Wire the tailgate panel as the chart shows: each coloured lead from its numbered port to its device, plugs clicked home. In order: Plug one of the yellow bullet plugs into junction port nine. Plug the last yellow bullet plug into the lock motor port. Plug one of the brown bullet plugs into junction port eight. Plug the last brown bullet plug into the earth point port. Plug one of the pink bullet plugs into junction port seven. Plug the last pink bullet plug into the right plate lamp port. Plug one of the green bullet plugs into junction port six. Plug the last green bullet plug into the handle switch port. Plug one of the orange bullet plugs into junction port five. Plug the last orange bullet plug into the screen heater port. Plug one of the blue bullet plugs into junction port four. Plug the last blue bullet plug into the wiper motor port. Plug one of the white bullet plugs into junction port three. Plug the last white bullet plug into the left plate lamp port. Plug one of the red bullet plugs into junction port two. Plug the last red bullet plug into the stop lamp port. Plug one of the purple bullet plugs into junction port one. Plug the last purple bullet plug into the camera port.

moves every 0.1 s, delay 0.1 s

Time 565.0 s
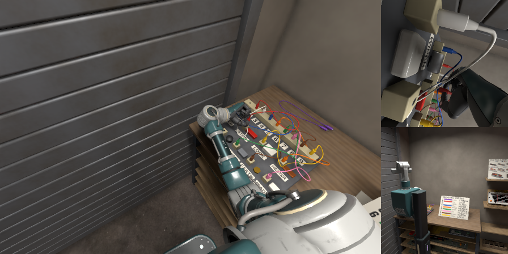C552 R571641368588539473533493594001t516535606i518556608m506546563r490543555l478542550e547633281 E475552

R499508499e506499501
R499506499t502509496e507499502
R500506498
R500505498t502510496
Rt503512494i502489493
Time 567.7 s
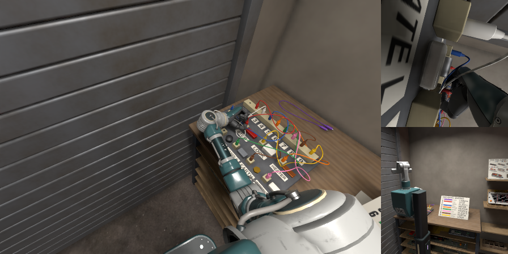C552 R570646368588539474532490594008t517530607i518563607m506543572r490540563l478540556e548633281 E475552

R498493498t500498500i498505501r500500502l500500502
R498491499t500500499i499503500m500500501r500500502
R497485500i499500500l500500502
R497478500t500501499i500498500l501500501
R497468500500500501500
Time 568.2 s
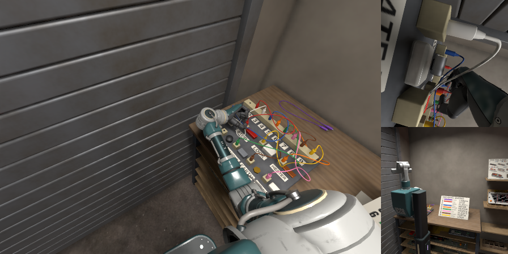C552 R569640368588539474532490594013t518528607i517567608m506543574r490540566l478540559e548632282 E475552

R498461500499500503500l501499501
R502453501499500505500i500499500
R508450500499501508500
R518451498500501511500
R528457497501501513500
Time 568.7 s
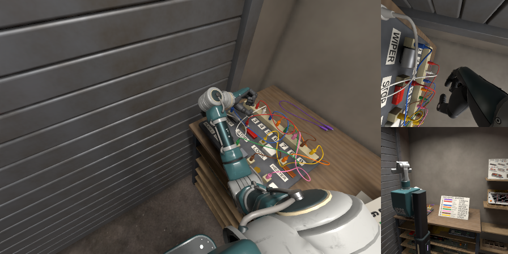C552 R572618369583549473534495594011t518529606i517566608m506543574r490540567l479539559e548629289 E475552

R536467495502502513500
R540478494502503512500
R537485493503502511500
R532488494503502510500e515493507
R524490495502501507500e512494506
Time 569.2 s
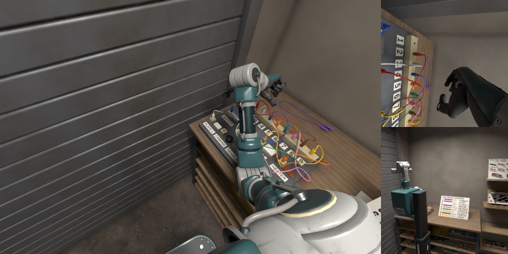C552 R590607367569567472538500593011t518529606i517566608m506543574r490540567l479539559e553625295 E475552

R517492496502501505500e508495505
R510495497
R506497498501501501500
hold
R500499499500500501500
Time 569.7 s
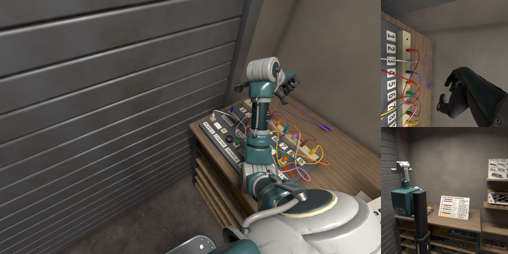C552 R596605366565570472539500592011t518529606i517566608m506543574r490540567l479539559e556624296 E475552

hold
hold
R499499498
R499494498e500495500
R499486498e500486500
R499478499e501479500
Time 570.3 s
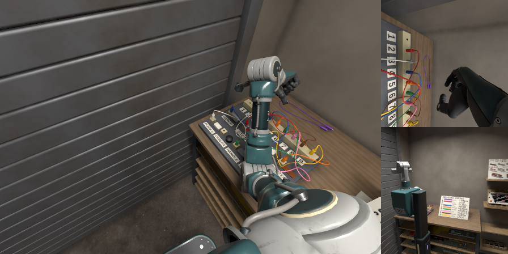C552 R596605366565571472539501592011t518529606i517566608m506543574r490540567l479539559e555622297 E475552

R499475498e501476501
R500476498e500477501
R500481499e500480499
R500490499
hold
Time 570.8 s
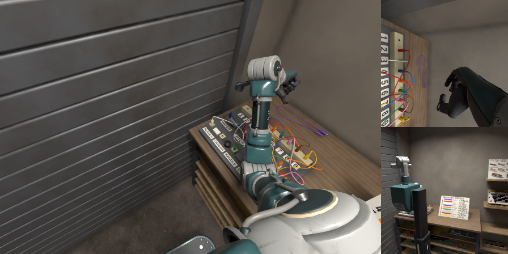C552 R596605366565571472539501592011t518529606i517566608m506543574r490540567l479539559e555623297 E475552

R499500498
hold
hold
B503498503
B511493514
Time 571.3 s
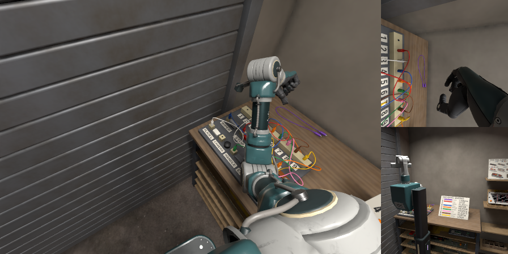C552 R596605366565571472539500592011t518529606i517566608m506543574r490540567l479539560e555624297 E475552

B519487526
B522485530
B515489520
hold
hold
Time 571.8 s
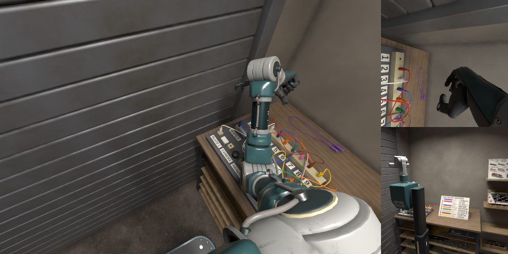C553 R595606365565571472539501592011t518529606i517566608m506543574r490540567l479539560e555623294 E475552

hold
hold
hold
hold
hold
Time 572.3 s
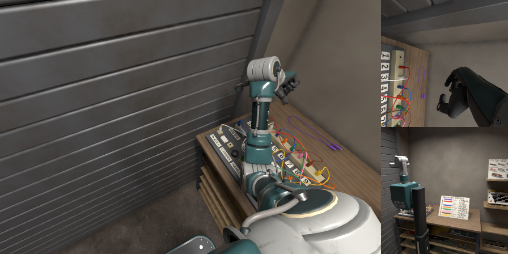C552 R596606366565571472539501592011t518529606i517566608m506543574r490540567l479539559e555623297 E475552

hold
hold
hold
R509502496501500501500
R520505493502500503500
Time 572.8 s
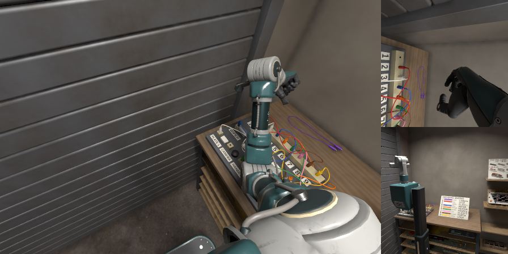C552 R597606366565571473539500592011t518529606i517566608m506543574r490540567l479539559e556624296 E475552

R533507490502501505500
R541509487503501507500
R551512485504501508500
R556514483505501508500
R559515483504501508500
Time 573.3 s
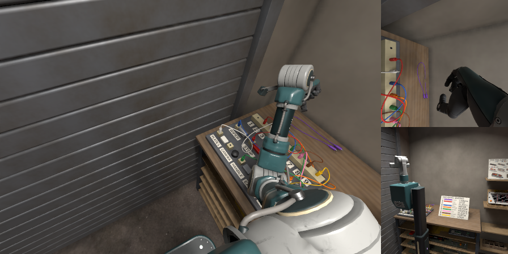C552 R619612360555580476540500592011t518529606i517566608m506543574r490540567l479539559e563625291 E475552

R560515483504501509500
R559516483505501509500
R558519483505501508500
R555526485504501507500
R551532487504501506500
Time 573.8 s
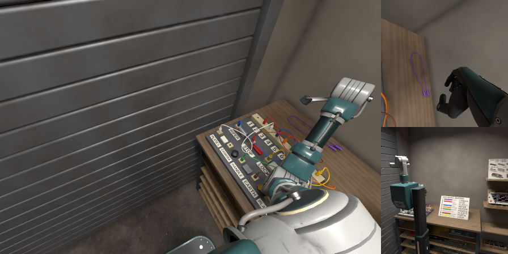C552 R649623353541589481542501591011t518529606i517566608m506543574r490540567l479539559e574622289 E475552

R545540489504500505500
R540545492503500505500
R533548494502500504500
R527547496502500502500
R521542497501500501500
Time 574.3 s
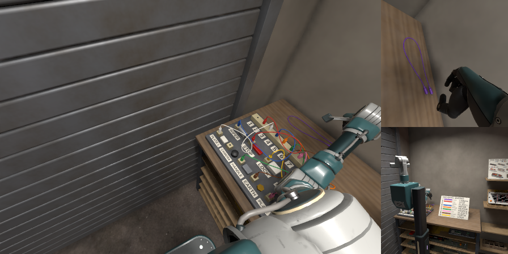C552 R668646349532593485543500591011t518529606i517566608m506543574r490540567l479539559e581619285 E475552

R516536498501500501500
R512527498
R508520498
R505511498
R502506499
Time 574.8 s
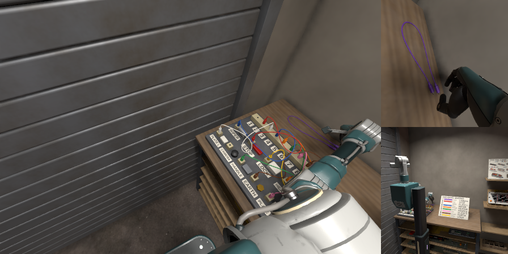C552 R675659348531594485543500591011t518529606i517566608m506543574r490540567l479539559e585617284 E475552

R500502499
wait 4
R498500499
hold
hold
hold
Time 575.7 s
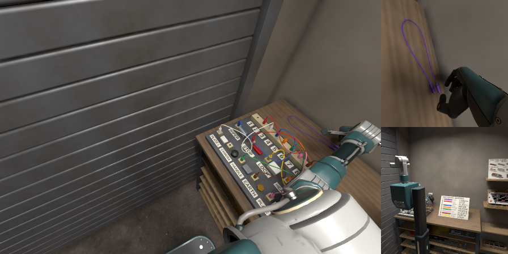C552 R675660349531594485542500591011t518529606i517566608m506543574r490540567l479539559e585617284 E475552

R499503500500501501500
R499508502
R500513504500502500500
R500516504
R499517502500502500500
R499517501
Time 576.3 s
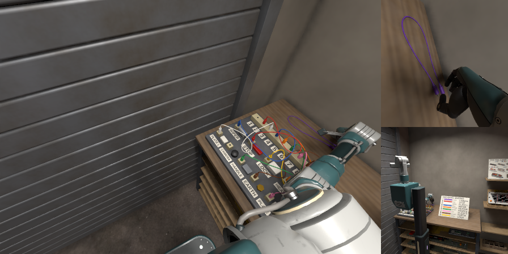C552 R675667350530594484545501589011t518529606i517566608m506543574r490540567l479539559e586616286 E475552

R499515499
R499513498
R498509498
R498506498
hold
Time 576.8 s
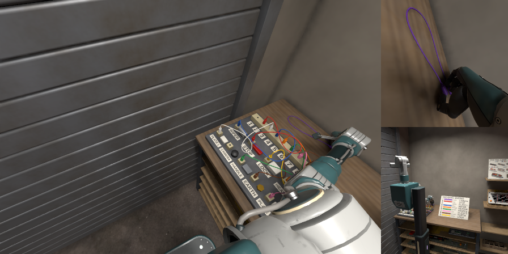C552 R675674350530594484545501589011t518529606i517566608m506543574r490540567l479539559e586615286 E475552

hold
hold
R499500499
R499501499
R499501499
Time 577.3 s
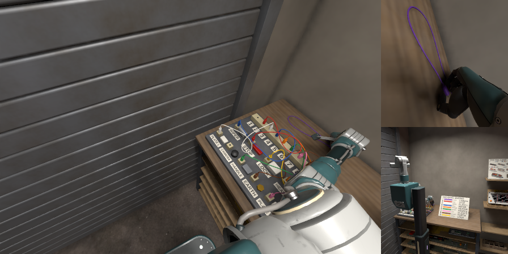C552 R675675350530594484545501589011t518529606i517566608m506543574r490540567l479539559e586615286 E475552

hold
hold
Rt500503500i500497500
R499500498t500504500i501495500
Rt500504500
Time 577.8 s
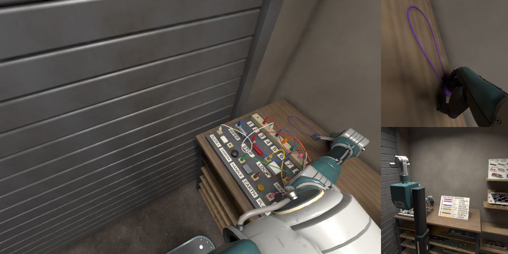C552 R675675350530594484545500589009t518530606i518565608m506543574r490540567l479539559e586615286 E475552

Rt500503500i501495500
Ri500496500
Rt500502500i500496501
Rt500502499i500497499r500500499
Rt501509495i502490495m500500497r500500497l500500498
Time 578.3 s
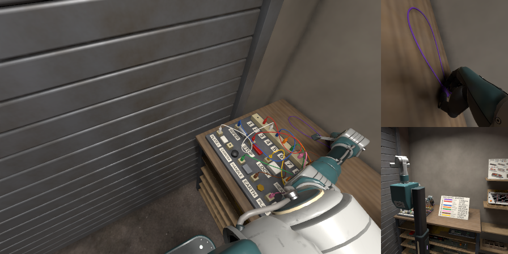C552 R675675350530594484545500589003t517533607i518559608m506543574r490540567l479539559e586615286 E475552

Rt502516490i503484490
Rt502517491i503484491m500500497r500500497l501500497
Rt502515492i502486492m500500497r500500497l501501497
Rt502516491i502485491m500500497r500500497
Ri502484491m500500497r500500497l500500498
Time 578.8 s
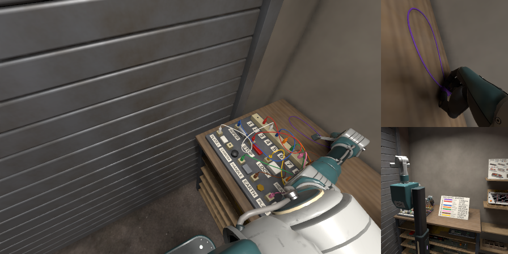C552 R675675350530594484546500589000t517535606i520557607m507543569r490540562l479540555e586615286 E475552

Rt503516491m500500497r500500497l500500498
R500500498t503517490i503484490m500500497l500500498
Rm500500497r500501497l500501498
hold
Rm500501498l500501498
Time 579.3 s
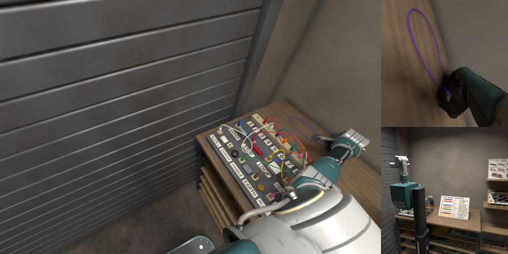C552 R675675350530594484545500589000t517535606i519557607m507544565r490540558l478540553e587615286 E475552

hold
R499499498r500501499l500501499
R498495497500499500500
R497490494500497500500
R496485489501494499500t502513493i502487493m500501499r500501499
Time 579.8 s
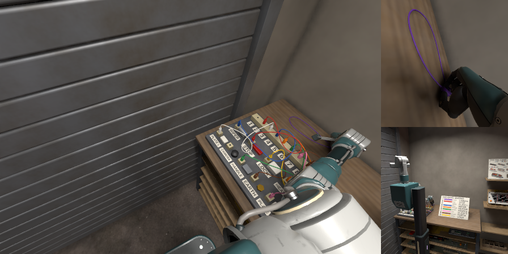C552 R674673349530594485544501590000t517535606i518557607m507544563r490541556l478542551e586616285 E475552

R494483484501490499500t502508496i502491496m500501498l500500499e497509485
R491485479500485499500m500501499r499501499e499510480
R490488477500481499500t503510495i499490494r499501500
R490493476500479500500t503513493i501488493l501500500
R490496477500479500500t503514492i501487492
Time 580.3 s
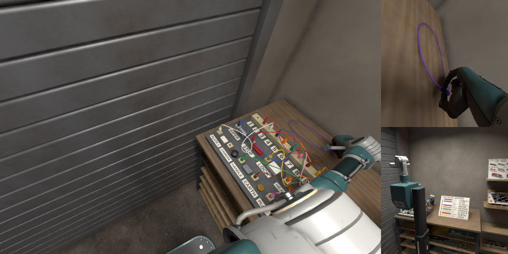C552 R671667340534594494518500598001t516535606i521557608m507546562r490543556l478542550e585622273 E475552

R490498479500479500500t503516491i501485491
R488501481500479500500t503518489i504484489
R488501483500479500500
R488502485500479500500
R488503487500479500500t503517490e509495492
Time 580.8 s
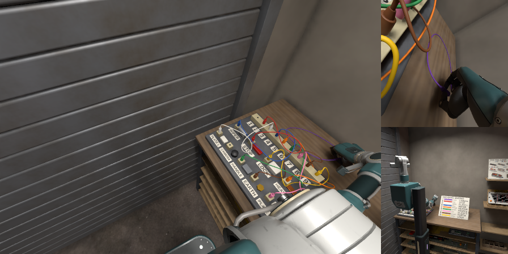C552 R665667331534594507481500598001t517535606i518557608m507546562r490543556l478542550e588623261 E475552

R490504489500479500500e511493496
R494505495500479500500t502515492i503485491
R499506501499480500500t501511495i502489494r500501499
R504508509499482500500t501508496i502492495
R508509513500485500500
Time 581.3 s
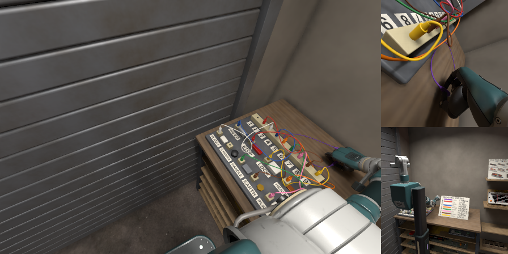C552 R663671331529594518447500585001t516535606i518557608m507546562r490543556l478542550e595617263 E475552

R508508513500489500500
R505506510500492500500t501508496
R502504506500495500500t501510495i501490495l500500501
R500502502t501508496i501492496
R499500500500499500500
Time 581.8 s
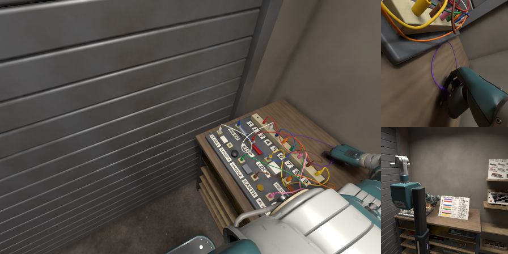C552 R667675335526594522436500577001t515535606i519557608m507546562r490543555l478542551e603606271 E475552

hold
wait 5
R497499499
hold
hold
hold
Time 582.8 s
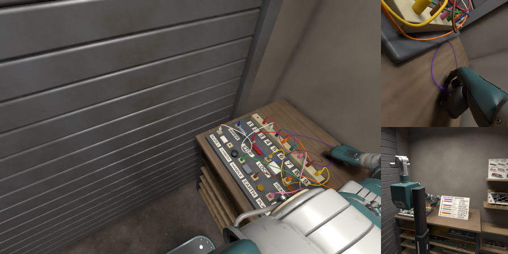C552 R667675335526594522436500577001t515535606i520557608m507546562r490544555l478542551e603606272 E475552

Rt501504498i500496498
Rt500499500i500499500
Ri500501500
Rt500498500i500502500
Rt500498500i500503500
Rt500497500i500504500
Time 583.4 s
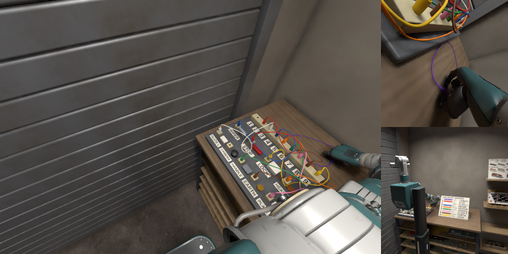C552 R667675335526594522436500577004t515533607i520558608m507546562r490544555l478542551e603606272 E475552

Rt501494500i499509500m500499505r500499502l500499501
Rt501496500i498509500m500498507r500498506l501498505
Rt502499500i498507500m500498507r500498504l501499504
Ri498501500m500499507r500498506l501499506
Ri499498500r500499505
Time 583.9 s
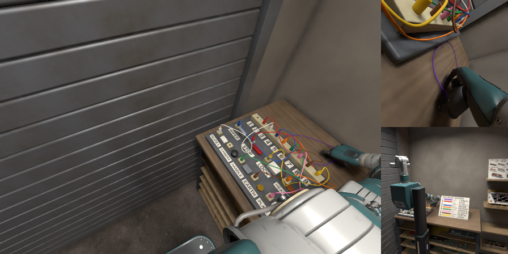C552 R667675335526594522436500577013t517528607i518568608m507543570r490541560l478540555e603606272 E475552

Rr500499505l500499504
Rm500500502r500500502
Ri500499500r500500501
R498496499
R497492499
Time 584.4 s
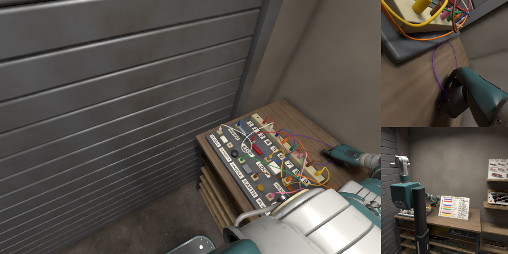C552 R667675335526594522436500577011t517529607i517566608m507543574r490540565l478539560e603606272 E475552

R497486499500501500500
R497480499500504500500
R497474498499511501500
R496469497498519502500
R495469497498527504500
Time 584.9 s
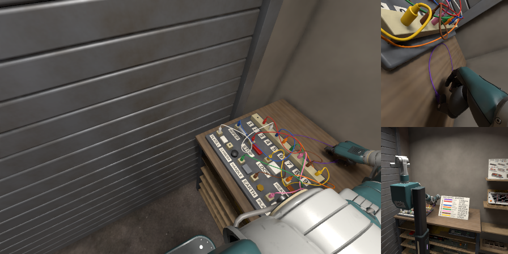C552 R666666335527594518444500583011t517529607i517566608m507543574r490540566l478539560e599613265 E475552

R495474497498532505500e482518494
R496482498499535507500
R497487499500536507500
R498490498500535508500
R497491498501535508500
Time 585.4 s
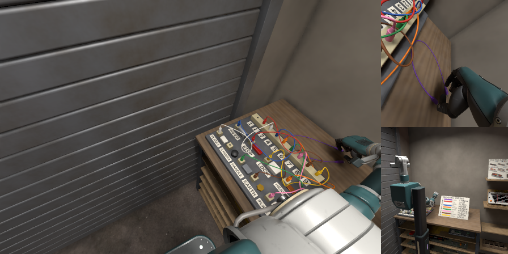C552 R665655333523597500500500600011t517529607i517566608m507543574r490540566l478539560e589621264 E475552

R498493498502535507500
R498495498502535507500e482508519
R499496498503535507500
R498497497504535507500
R498498497505535506500
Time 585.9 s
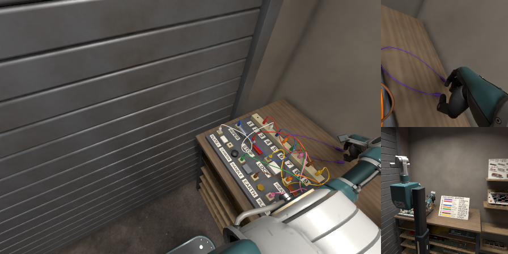C552 R664652332508599494559500581011t517529607i517566608m507543574r490540566l478539560e580625272 E475552

R498499497506535506500
R498501497506535505500
R499501496506535504500
R498503496507535503500
R498504496508535502500
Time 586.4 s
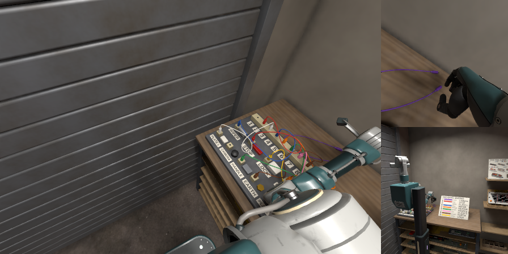C552 R663652331499600504595500531011t517529607i517566608m507543574r490540566l478539560e570626284 E475552

R497505497508535501500
R497505497508535500500
R497506497507535499500
R497507497507535498500
R497508498507535497500
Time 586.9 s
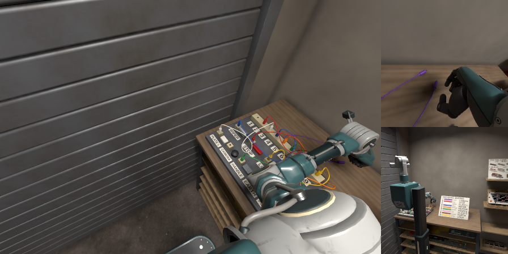C552 R663654330506598517595499469011t517529607i517566608m507543574r490540566l478539560e561623296 E475552

R497508498507535497500
R497508498507534496500
R498508498506533495500
R497508498504530495500
R498506498503526495500
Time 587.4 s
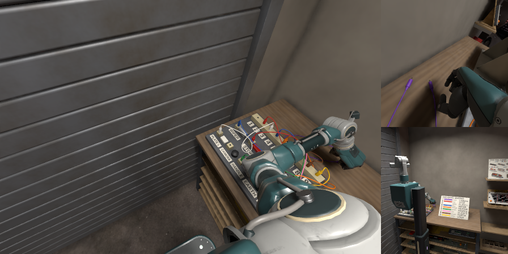C552 R662659330525595519561500421011t517529607i517566608m507543574r490540566l478539560e559617304 E475552

R498504498503521496500
R498503499502516497500
R499502499501511498500
R499501499501507498500
R499500499501504499500
